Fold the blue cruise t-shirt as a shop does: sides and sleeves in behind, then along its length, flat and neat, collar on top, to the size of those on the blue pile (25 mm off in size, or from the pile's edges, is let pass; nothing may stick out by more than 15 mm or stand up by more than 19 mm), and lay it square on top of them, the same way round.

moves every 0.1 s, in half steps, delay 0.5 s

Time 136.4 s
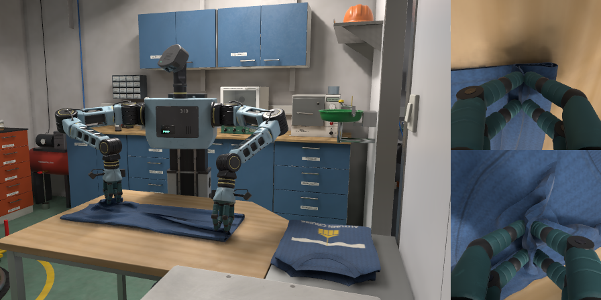C509 R382613619500600500446500584000t520495632i519511632m481513630r481498631e322537662 L493618553490594469471467410000t519505630i519490630m481487630r481503630e546535624

R480444429498538501500 L493480478512500496500
R479450425498538501500 L490482475513500494500
R478458420498538501500e523482464 L491484472513500494500
R477466419498538501500e528486458 L491486472512500496500
R476474417498536501500e529484459 L491490472510500497500
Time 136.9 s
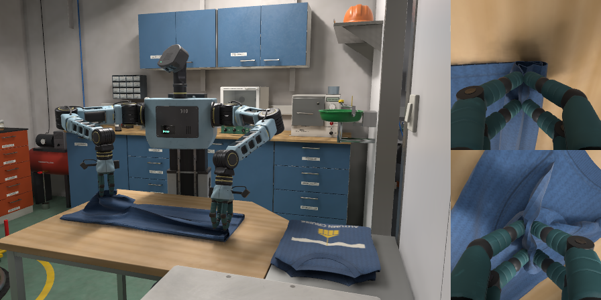C509 R379602608500600500463500593000t520495632i519511632m481513630r481498631e323533660 L492615550492597476470475408000t519505630i519490630m481487630r481503630e541535620

R477480419498534501500 L491492472510500497500
R477488422497530500500 L492494473508500497500
R478492426497528500500 L491494476508500497500
R481496434497524500500 L493496478506500498500
R484498444498520501500 L492496483506500498500
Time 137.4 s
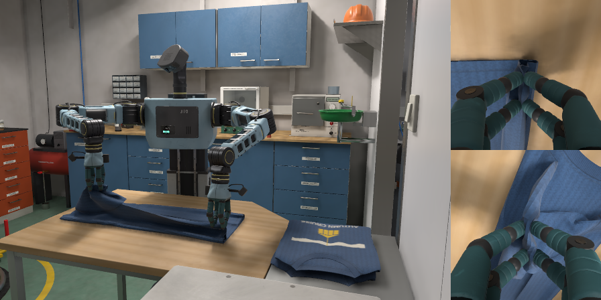C509 R374593592500600501489499599000t519495632i519511632m481513630r481498631e327530653 L491612544496599485469485406000t519505630i519490630m481487630r481503630e533535615

R489500463 L497498490
R494500482498506501500
hold
hold
L500498503
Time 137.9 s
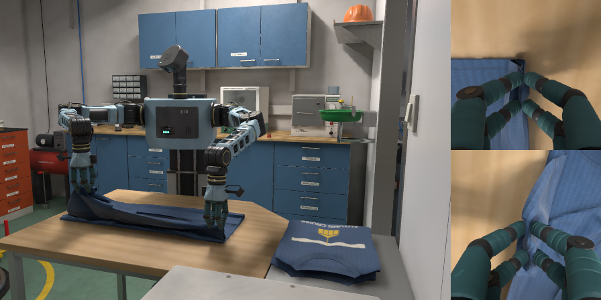C509 R369591576500600500510500600000t519495632i519511632m481513630r481498631e333529645 L489611538497600492469491405000t519505630i519490630m481487630r481503630e523536611

hold
hold
hold
hold
hold
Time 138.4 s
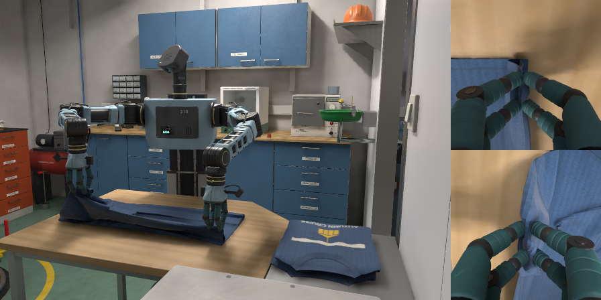C509 R368591573500600500514500599000t519495632i519511632m481513630r481498631e336529642 L488611537498600493469493405000t519505630i519490630m481487630r481503630e519537610

R504490515500498500500 L501492504
R507480525500496500500 L502486506
R510474538500492500500 L503480508
R513474549500488500500 L506476511498500501500
R515482554500484500500 L507480515496500501500
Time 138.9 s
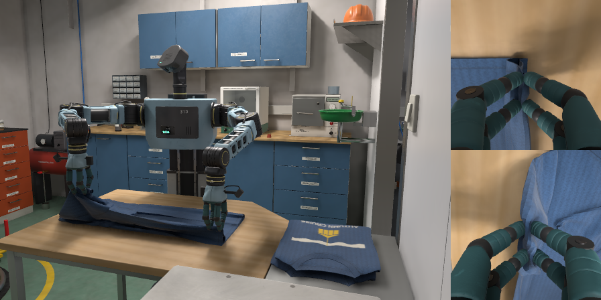C509 R368591573500600500514500599000t519495632i519511632m481513630r481498631e336529643 L488611537498600493469493405000t519505630i519490630m481487630r481503630e519537610

R517492558500480500500 L508486519492500503500e535484508
R518506562500478500500 L509496524490500503500e541486513
R518516562502474499500 L509502524490500503500e541490516
R519526564502472499500 L508508527490500503500e539494518
R518534562502472499500 L508512527490500503500
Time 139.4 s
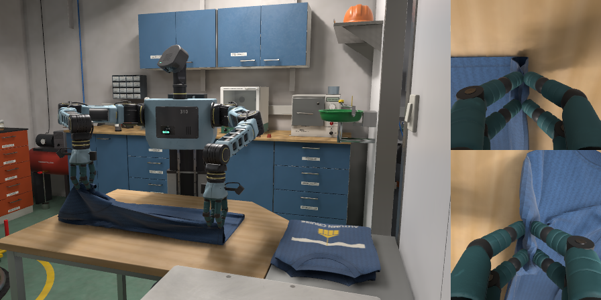C509 R370587578500600499509501600000t519495632i519511632m481513630r481498631e333528646 L489608538498600492469492405000t519505630i519490630m481487630r481503630e521536611

R518540562503470500500 L508516527489500506500
R517542558500470500500 L507518525489500506500
R516546556500470500500 L507520522488500504500
R515550552500470500500 L507520522488500504500
R514552550502472499500 L506522521488500504500
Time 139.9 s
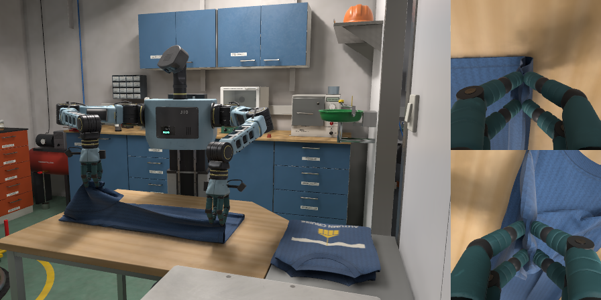C509 R373590590500600499492501600000t519495632i519511632m481513630r481498631e328529652 L490608542496599485469485406000t519505630i519490630m481487630r481503630e530533614

R513554546502472499500 L505522519490500503500
R511554540500474500500 L505522516490500503500
R510554535500474500500 L504522515491500505500
R509550531500478500500 L504520515491500505500
R509546528500480500500 L503518513492500503500
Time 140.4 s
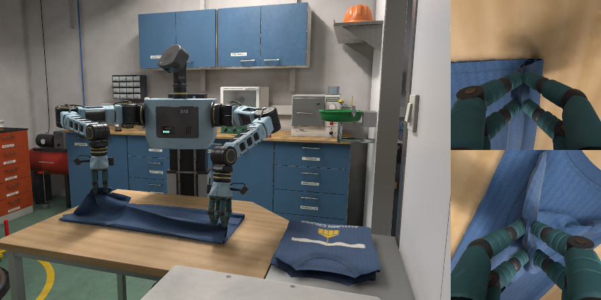C509 R377599602500600499471501596000t519495632i519511632m481513630r481498631e325532657 L491612546493597477470476408000t519505630i519490630m481487630r481503630e537533618

R507542525500482500500 L503516510494500502500
R506536521500484500500 L502514509494502502500
R503524513
R502512509500494500500 L501504504
hold
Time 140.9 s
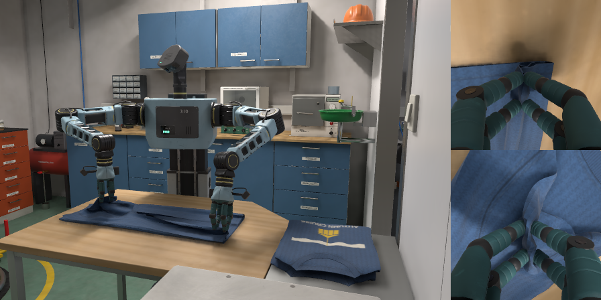C509 R379610609500600500455500589000t520495632i519511632m481513630r481498631e324535659 L492616549490595471471469409000t519505630i519490630m481487630r481503630e542535621

hold
hold
hold
hold
hold
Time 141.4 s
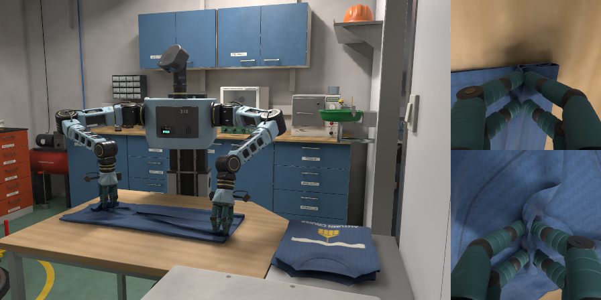C509 R380616612500600500447500585000t520495632i519511632m481513630r481498631e324538659 L493619550489594468471466411000t519505630i519490630m481487630r481503630e543536622

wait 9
R501502504500498500500 L502502506
R501508507 L503504510
R500512510500496500500 L506506513
R501514512500496500500 L504506515
R500512510500494500500 L504506515
R502512509e502498496 L504506515
hold
R501504504
hold
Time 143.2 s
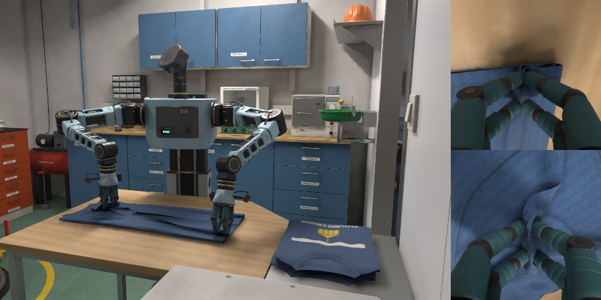C509 R380617613500600500446500584000t520495632i519511632m481513630r481498631e324538659 L493619551489594468471466411000t519505630i519490630m481487630r481503630e544536622

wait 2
R498498504t499517490i500473486m500477489r500524485 L500498503502498499500t500490495i500516492m500516493r500484491
R499498506t499506495i500485492m500487494r500510492 L501498504503500498500t500499498i500507496m500508497r500495496
R499498508t499491498i500502498m500501499r500490498 L502496506506500498500t500511500i500495500m500496500r500511500
R497498510t499484500i500511500m500508501r500481500 L502496509508500497500t500516501i500488501m500491501r500518501
R497498512t499484500i500514500m500510501r500481500 L503494510508500497500t500516501i500486501m500489501r500519501
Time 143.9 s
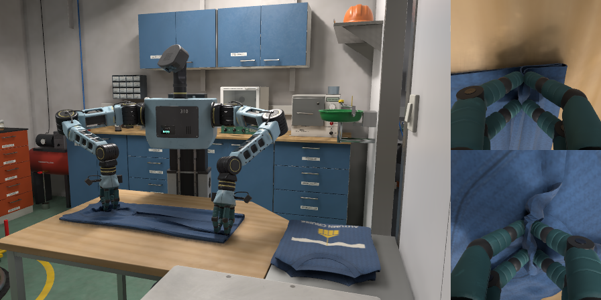C509 R380619614500600500444500583000t520495632i519511632m481513630r481498631e324538659 L494621553489594468471466411000t519505630i519490630m481487630r481503630e545536623

R496496514t500490501i500510501r500485501 L503496513508500497500t500509501i500491501m500492501r500512501
R497496515t500497500r500494500 L504496515508500497500t500503500i500497500m500497500r500505500
R497496515m500501500r500499500 L504496515509500498500m500499500
R495496517r500501500 L504496515t500499500
R496496518t500503499i500496499m500496499r500504499 L504496515507500499500
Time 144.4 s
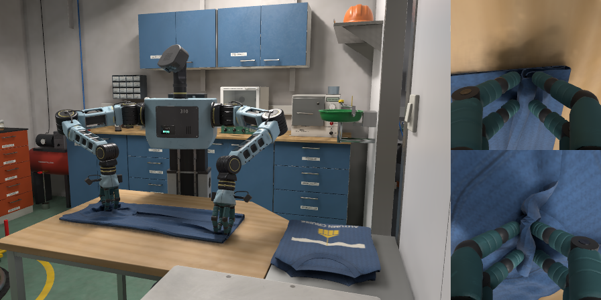C509 R380619615500600500444500583016t519483631i519515631m481517630r481486631e324538660 L494620554490595471471469409017t519517631i519484630m481483630r481514631e545536623

R496498518t500506498i500490497m500491497r500510497 L505496516508500497500
R496498518t500509497i500485495m500486495r500514495 L505494516508500497500
R497498515t500506498i500490497m500490497r500510497 L504496512506500498500
Rt500502500i500497500m500497500r500503500
Rt500499502i500502502m500502502r500498502 L501498504
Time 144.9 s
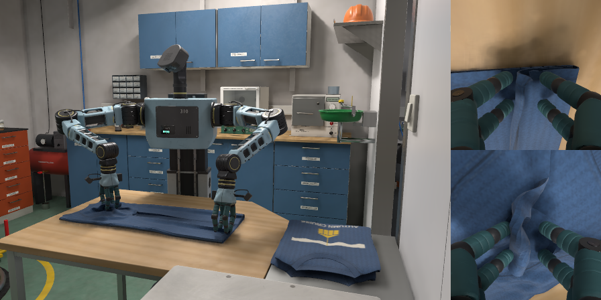C509 R379618617500600500444500583028t519478631i519522631m481522631r481477631e323538662 L495620557492597476470475408028t519522631i519478631m481478631r481522631e545535623

Ri500504502m500504502r500497502
Rm500503502r500497502
Ri500502501
Ri500502501m500502501
hold
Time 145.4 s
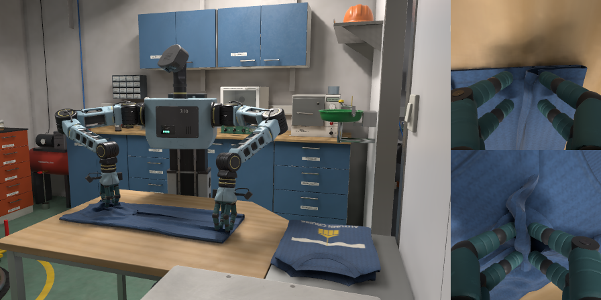C509 R379618620500600500444500583009t519485629i519510628m481511628r481488628e322538664 L495619559493598480470479407028t519522631i519478631m481478631r481522631e545535623

Lt500504500i500496500m500496500r500504500
R498488501500504500500t500492502i500508502m500508502r500492502 L501490502502500499500t500516500i500484500m500484500r500515500
R495476504500510500500t500474504i500527504m500527504r500473504 L502480503504500499500t500527500i500473500m500473500r500527500
R494460505500516500500t500460501i500542501m500541501r500459501 L505466506506500498500t500533500i500466500m500466500r500534500
R491450507500520500500t500465498i500538499m500537499r500463499 L506458508506500498500m500475500
R488442507500524500500 L507452509508500497500
R483440508500526500500m500511498 L507448509509500498500
R479436506500530500500 L510444510510500497500
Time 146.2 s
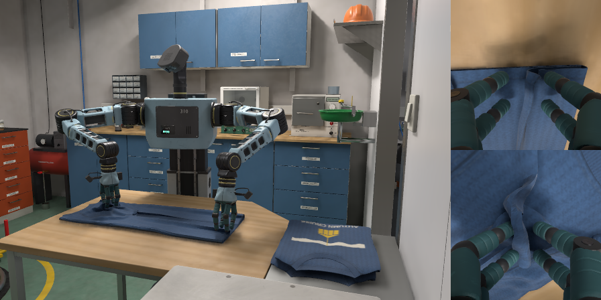C509 R379617620500600500445500583022t519480632i519518631m481518631r481481631e321538665 L496619559494598481470480407046t519532632i519470631m481469631r481530631e545535623

R474434505500532500500r500498499 L511440511510500497500e502474503
R467432503500534500500 L514436512510500497500e504474505
R460434504500534500500 L517436512510500497500e505474506
R454438503501534502500 L520434512510500497500e507478509
R448438502501536502500 L523434513508500497500e507476509
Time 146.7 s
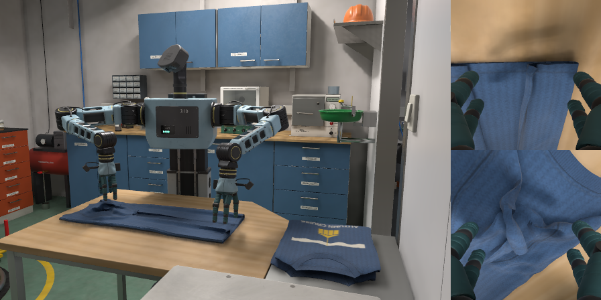C509 R376607621500600500459500591103t519440631i519559632m481559631r481441632e319535669 L497610560495599485469485406104t519560631i519440631m481440631r481560631e546532624

R447440501501536502500 L526434513508500497500
R446442502500536500500 L527434515508500497500
R446446502500536500500 L527436515
R444448500500534500500 L527438515506500498500
R444450500501532502500 L527440515506500498500
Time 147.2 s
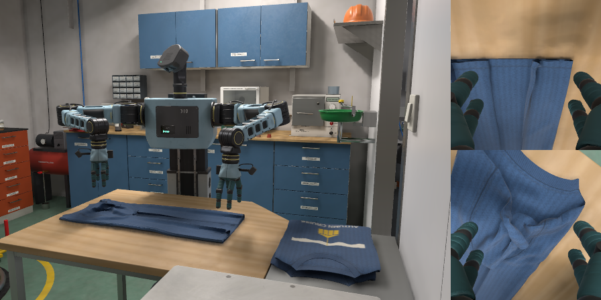C509 R369593622500600499481501598104t519440631i519560631m481560631r481440631e317531678 L500597562497600492469491405104t519560631i519440631m481440631r481560631e548527626

R447452501501530502500 L527444512506500498500
R452456500501530502500 L527448512
R454460500500528500500 L524452511504500499500
R460466501500524500500 L521456511
R464470500500520500500 L517462509504500499500
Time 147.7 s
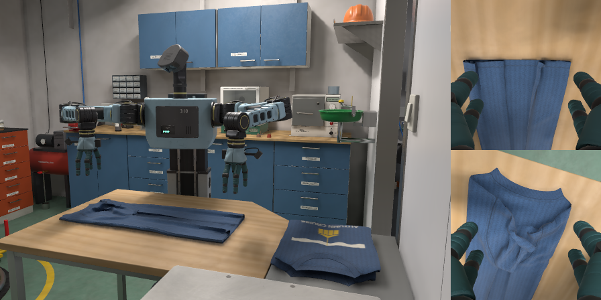C509 R357582622501600499507501600104t519440631i519560631m481560631r481440631e316530686 L506584565499600496469496405104t519560631i519440631m481440631r481560631e551523629

R476478501501514502500 L513474507
hold
hold
hold
hold
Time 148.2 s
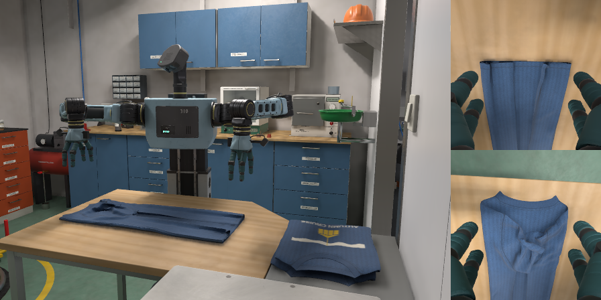C509 R348574622501600500526500597104t519440631i519560631m481560631r481440631e316530691 L511574567499600499469499405104t519560631i519440631m481440631r481560631e553520632

hold
R507506499500496500500t500504500i500497500m500497500r500504500 L496506498t500497500i500504500m500503500r500497500
R516514495500494500500t500513500i500489500m500488500r500512500 L493512495t500489500i500512500m500511500r500488500
R523520490500490500500i500489500r500512500 L490520490502500499500t500489500i500512500m500511500
R529524488500488500500t500512500i500489500m500489500r500512500 L489524489t500489500i500512500m500511500r500489500
R530528487503486500500t500512500i500489500m500489500r500512500 L484528487t500489500i500512500m500511500r500489500
R534530486503484500500t500512500i500489500m500489500r500512500 L483530488502500499500t500489500i500512500m500511500r500489500
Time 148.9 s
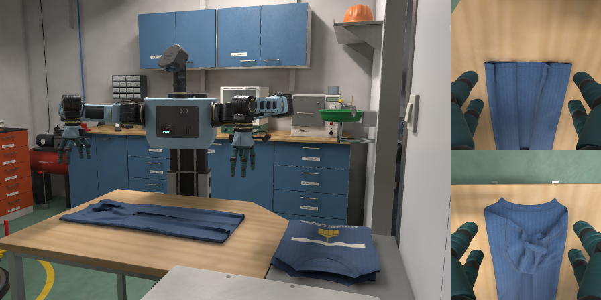C509 R345571621500600500531500595104t519440631i519560631m481560631r481440631e316530691 L512571567500600500469500405104t519560631i519440631m481440631r481560631e553520632

R537532486503482500500t500512500i500489500m500489500r500512500 L482534486t500489500i500512500m500511500r500489500
R540534483502480499500t500512500i500489500m500489500r500512500 L482534484t500489500i500512500m500511500r500489500
R542536482502480499500t500512500i500489500m500488500r500512500 L482538484502500499500t500489500i500512500m500511500r500489500
R542538482502480499500t500512500i500488500m500488500r500512500 L479538483t500488500i500512500m500512500r500488500
R545540483503480500500t500512500i500488500m500488500r500512500e510496451 L479540483503500500500t500487500i500512500m500512500r500488500e479508483
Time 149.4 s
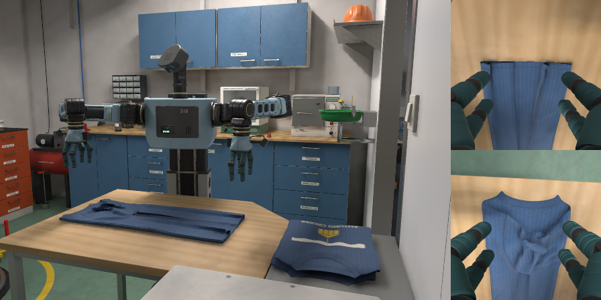C509 R349575619500600501524499597074t519457631i519546632m481546631r481455631e316529687 L510575565500600501469501405074t519545632i519455631m481454632r481546631e551520630

R546540481503480500500t500510500i500487500m500487500r500513500 L478540482t500487500i500513500m500513500r500487500e469506473
R548540480502478499500t500505500i500487500m500488500r500506500e515498445 L478542482503500500500t500493499i500506499m500512499r500488499e465508472
R548542480502478499500t500503500i500493500m500494500r500506500 L477542480502500499500t500495499i500506499m500507499r500494499e465516472
R547542479502478499500i500497499m500498499r500502499 L477542480502500499500i500502499m500502499r500498499e463516473
R548542480503478500500t500506498i500493497m500492497r500509497 L477542480502500499500t500495499i500507498m500505498r500495498e463522473
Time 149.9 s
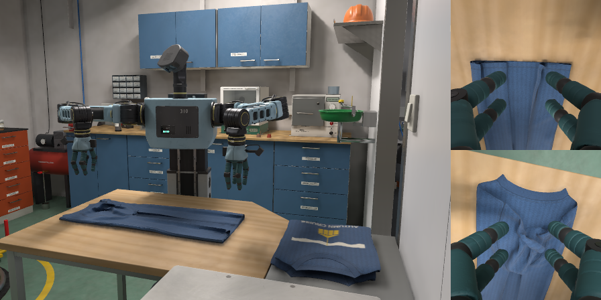C509 R357583615500600503511497599038t519476631i519530632m481529632r481472631e317530679 L506583562501600503469503405039t519527632i519472631m481470632r481530632e546522625

R548542480503478500500t500501500i500498500m500498500r500502500 L477542480t500499500i500502500m500502500r500497500e462520474
R548540480502478499500t500499500i500499500 L477542480502500499500t500497498i500505498m500507498r500494498
R546540481502478499500m500502501 L478542482t500502501i500499501m500500501r500500501
R544540481500478500500 L479540483502500499500t500497499i500504499m500504499r500496499
R544538481500480500500 L479538483t500493497i500510496m500509496r500491496
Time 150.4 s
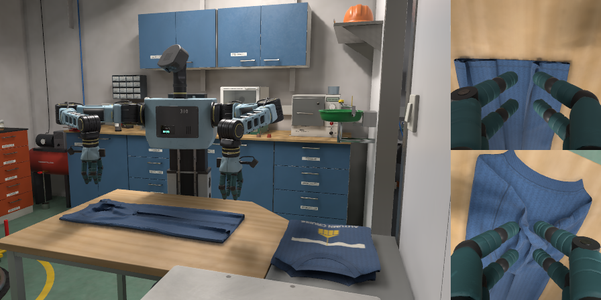C509 R367591611499600505496495600015t519485631i519516632m481516631r481484631e320530668 L501592557501600505469505405015t519515631i519484631m481484631r481517631e540524620

R542536482500480500500 L479536483502500499500t500502501i500498501m500498501r500502501
R540534483502482499500 L480536485r500504502
R539534485502482499500 L483534485502500499500
R534530486502484499500 L484530487
R533528487500486500500 L486528488
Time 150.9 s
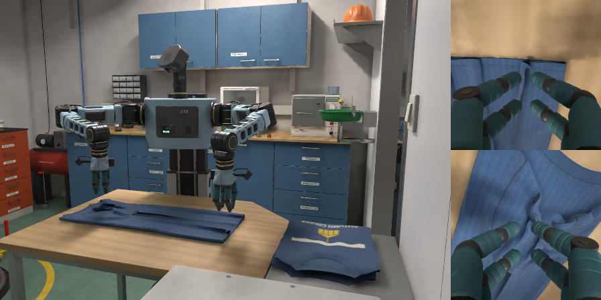C509 R376600606498600507481492598012t519486631i519514631m481514631r481486631e325532657 L496600553502600507469507405009t519512630i519488630m481488630r481512630e532529615

R530524489500488500500 L485524491500500500500
R527524492500488500500 L488524491
R516532495 L492530493500500500500
R509540498 L496540498
R503544500 L498544501
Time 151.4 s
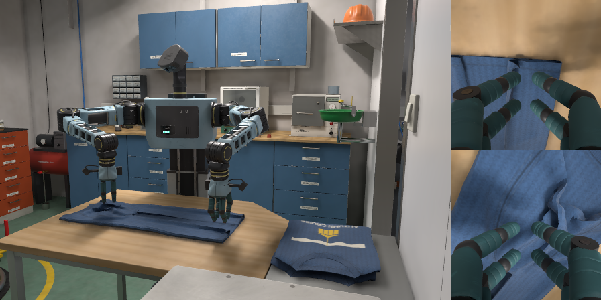C509 R384608602497600509468491594012t519486631i519514631m481514631r481486631e331535648 L493608549503600509469509405011t519514631i519486631m481487631r481513631e524533611

R501542502 L500542503
R500532503 L500532503
R500524503 L500524503
R500516503 L500516503
R500512503 L501512504
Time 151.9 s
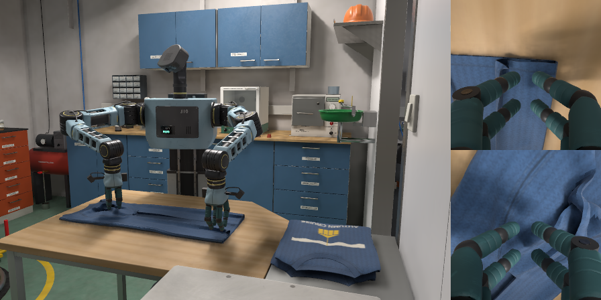C509 R389614600496600509461490592012t519486631i519514631m481514631r481486631e335538644 L490614547503600509469510405012t519514631i519486631m481486631r481513631e518537610

hold
hold
hold
Rt500500501 Lr500501500
Rt500492501i500508500m500508500r500492500 Lt500507500i500493500m500493500r500509500
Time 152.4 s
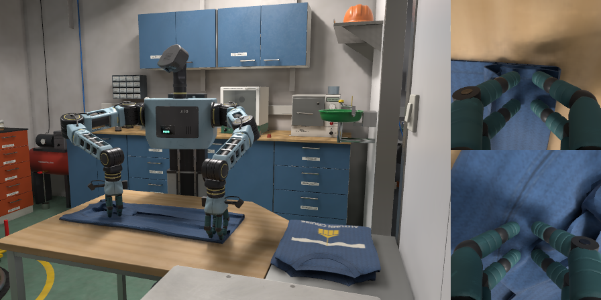C509 R389621600496600509461490592012t519486631i519514631m481514631r481486631e336541643 L490621547503600509469510405012t519514631i519486631m481486631r481513631e516541610

R498502504497500500500t500483500i500514500m500517499r500483499 L502502506496500501500t500517499i500486500m500486500r500518500
R498504507493500498500t500481499m500519499r500481499 L503502508494500502500t500519499r500520500
R498504507492500496500t500483499m500516499r500482499 L503502508492500503500t500516499r500517500
R496504508t500489500m500511499r500487500 L502502509t500510500r500512500
R498502507t500497501i500497500m500501500r500497501 L502502509497500502500r500508500
R496502508499500498500t500510499i500488497m500486498r500513499 L502500509t500497501i500507499m500507499r500494500
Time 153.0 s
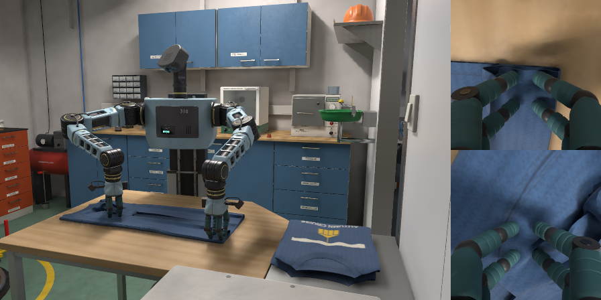C509 R389621600496600509461491592018t519483631i519517631m481517631r481484631e336541643 L490622547503600509469509405017t519517631i519483631m481483631r481517631e516542610

R496502508t500518497i500479493m500474495r500525495 L505500509498500501500t500489499i500515496m500515496r500483497
R497502510t500520495i500476491m500472492r500528492 L503500510t500484498i500520494m500520494r500476495
R497500510500500500500t500513497i500483494m500481495r500520494 L503500510t500486497i500516494m500517494r500480495
R497500510t500506500i500494500m500493500r500507499 L503500510t500492499i500508498m500509498r500490498
R497498510497500500500t500501502i500502503m500500502r500500502 L503498510498500501500t500497501i500501502m500501501r500498501
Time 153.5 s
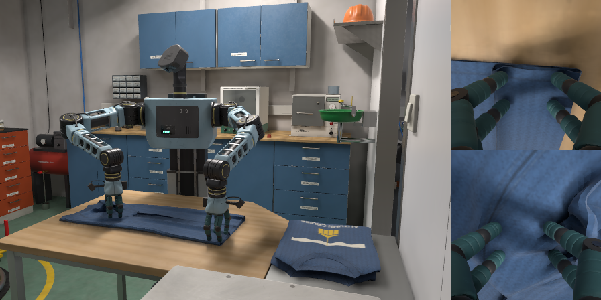C509 R388622601498600504461495592042t519467630i519525631m481534630r481468630e334541645 L490622549501600505469505405045t519535630i519473631m481473631r481534630e521540611

R497500510t500500502i500504504m500502503r500498503 L503498510t500500502i500497504m500497503r500502503
Ri500504503m500503502r500498502 Lm500497503r500503503
Rt500499501m500503502r500498502 Lt500501501i500497502
R500500503i500503502m500503502r500498501 Lm500498502r500502501
Rt500499501i500503502m500503502r500498501 Li500498502r500502501
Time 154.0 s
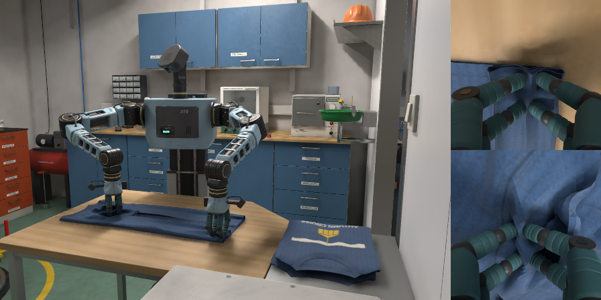C509 R388622603499600504461496592003t519486628i519504625m481510626r481490626e333541647 L491622550501600504469504405009t519518628i519493625m481493626r481511627e523540612

Rm500503502r500498501 Lm500498501
Ri500503501m500503501r500498501 Li500498501r500502501
Ri500502501m500503501r500498501 Lt500501501
R498500504t500495501i500508502m500508502r500493502 L501500504t500505501i500493501m500493501r500507501
R497500505t500484501i500520502m500519502r500482502 L501500507t500515501i500481502m500480502r500517501
R496502508t500476501i500529501m500526501r500474501 L502500509t500521501i500473501m500472501r500524501
R496502508t500478500i500527500m500525500r500476500 L502502509499500498500t500520500i500474500m500476500r500523500
R498502507t500483499i500522498m500520499r500479499 L503502508t500516499i500479498m500483499r500519499
R498502507t500487499i500517498m500515499r500484499 L503502508t500511499i500484498r500514498
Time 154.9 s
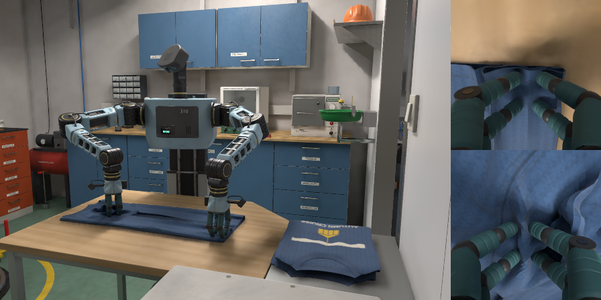C509 R387622603499600503461497592011t519484630i519511630m481514630r481486630e332541648 L491622551501600503469503405015t519519630i519488630m481488630r481515630e525539612

R498502507t500491499i500513498m500510499r500487499 L503500508i500496500m500497500r500510499
R498502507r500491499 L503500508i500502500r500507499
R498502507499500498500t500504500i500494500m500494500r500505500 L502500509498500501500t500496501i500508501m500506500r500494501
R498502507t500514500i500479500m500480500r500520499 L502500509t500488500i500516500m500515499r500482500
R497502510t500521499i500469497m500470497r500530496 L502500509t500483499i500522498m500522497r500473498
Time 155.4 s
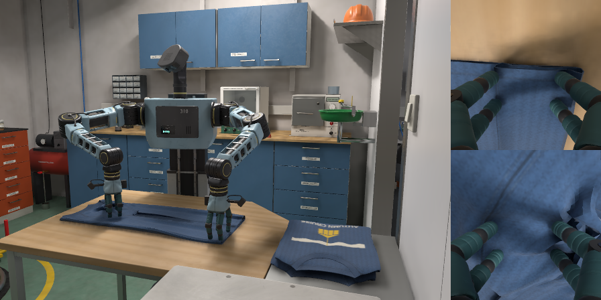C509 R387621605499600503461497592062t519460631i519538631m481540631r481462631e331541649 L491622552501600503469503405065t519541631i519460631m481461631r481540631e526539613

R497500510t500519498i500473496m500473496r500527496 L505500509t500485499
Rt500513498i500483497m500484497r500517497 Lt500489499i500511498m500511498r500486498
R498500504t500508499i500493499m500493499r500508499 Lt500492500m500505500r500493500
R500500503t500505501i500498502m500499501r500503501 Li500502500r500497501
Rt500502501i500502502m500502501r500500501 Li500500501m500500501r500500501
